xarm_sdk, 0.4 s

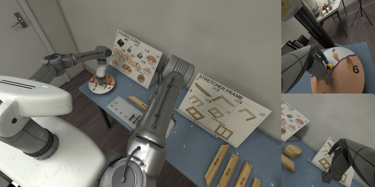R 458 -231 192, 52 -9 -85, 84 -11 53, 41, tips 12 11 130, 16 90 132, 6 47 80, -11 44 72. L 601 350 49, 0 0 -100, 92 40 0, 12, tips 17 -32 122, 18 -72 123, 7 -48 70, -11 -45 62. Base. Camera 65 -275 1004, 50 27 -82, 47 -88 -1
right.set_servo_cartesian([457.7, -230.6, 191.7, 148.3, 1.0, 81.8])
right.set_gripper_position(339)
right.move_thumb(12.4, 11.0, 130.3)
right.move_index(16.4, 90.5, 131.8)
right.move_middle(6.3, 46.6, 80.5)
right.move_ring(-11.0, 43.6, 71.7)
left.set_servo_cartesian([600.7, 350.2, 48.9, -179.9, -0.3, 113.4])
left.set_gripper_position(100)
left.move_thumb(16.6, -31.6, 121.5)
left.move_index(18.0, -72.3, 123.1)
left.move_middle(6.9, -47.6, 70.4)
left.move_ring(-11.0, -45.4, 62.3)
base.move(0.0, 0.0, 0.0)

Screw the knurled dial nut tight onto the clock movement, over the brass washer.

right.set_servo_cartesian([457.4, -229.7, 192.0, 148.3, 1.0, 81.7])
right.set_gripper_position(338)
right.move_thumb(12.0, 11.0, 130.3)
right.move_index(16.9, 90.4, 131.4)
right.move_ring(-11.0, 43.6, 71.8)
left.set_servo_cartesian([600.7, 352.5, 48.7, -179.7, -0.1, 165.4])
left.set_gripper_position(136)
left.move_thumb(16.2, -27.2, 122.5)
left.move_index(17.2, -74.9, 123.0)
left.move_middle(6.9, -46.9, 79.1)
left.move_ring(-10.9, -43.7, 70.5)
base.move(0.0, -0.1, 0.0)
